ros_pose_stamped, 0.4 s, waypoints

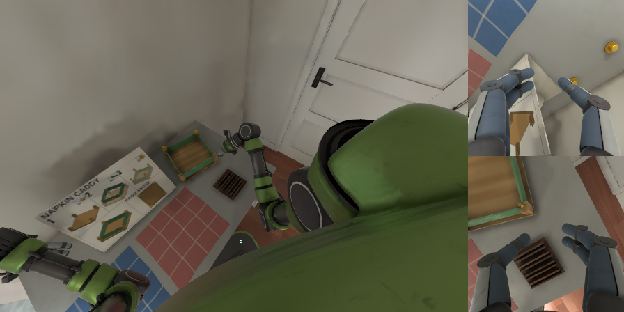R 526 -241 952, 36 0 -93, -3 -100 -1, 50, tips 0 -34 146, 12 33 147, -12 33 147. L 446 539 954, -2 -5 -100, 45 89 -6, 37, tips 0 28 146, 12 -26 146, -12 -27 147. Base. Camera 94 -34 1657, 47 -27 -84, -50 -87 0
right_pose: {position: {x: 0.5264, y: -0.2414, z: 0.9521}, orientation: {x: -0.983, y: 0.015, z: -0.181, w: 0.005}}
right_gripper: {position: 0.0503}
right_thumb: {thumb_x: 0.0000, thumb_y: -0.0343, thumb_z: 0.1457}
right_index: {index_x: 0.0115, index_y: 0.0331, index_z: 0.1465}
right_middle: {middle_x: -0.0115, middle_y: 0.0331, middle_z: 0.1465}
left_pose: {position: {x: 0.4458, y: 0.5392, z: 0.9543}, orientation: {x: -0.229, y: -0.973, z: 0.028, w: 0.004}}
left_gripper: {position: 0.0372}
left_thumb: {thumb_x: 0.0000, thumb_y: 0.0277, thumb_z: 0.1456}
left_index: {index_x: 0.0115, index_y: -0.0265, index_z: 0.1462}
left_middle: {middle_x: -0.0115, middle_y: -0.0267, middle_z: 0.1466}
base: {forward: 0.0000, left: 0.0000, turn_left: 0.000}

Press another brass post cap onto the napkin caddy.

right_pose: {position: {x: 0.4978, y: -0.2363, z: 0.9778}, orientation: {x: -0.981, y: 0.021, z: -0.192, w: 0.008}}
right_gripper: {position: 0.0505}
right_thumb: {thumb_x: 0.0000, thumb_y: -0.0346, thumb_z: 0.1457}
right_index: {index_x: 0.0115, index_y: 0.0331, index_z: 0.1461}
right_middle: {middle_x: -0.0115, middle_y: 0.0331, middle_z: 0.1461}
left_pose: {position: {x: 0.4821, y: 0.7061, z: 0.8903}, orientation: {x: -0.179, y: -0.983, z: 0.029, w: 0.007}}
left_gripper: {position: 0.0373}
left_thumb: {thumb_x: 0.0000, thumb_y: 0.0279, thumb_z: 0.1456}
left_index: {index_x: 0.0115, index_y: -0.0266, index_z: 0.1462}
left_middle: {middle_x: -0.0115, middle_y: -0.0271, middle_z: 0.1466}
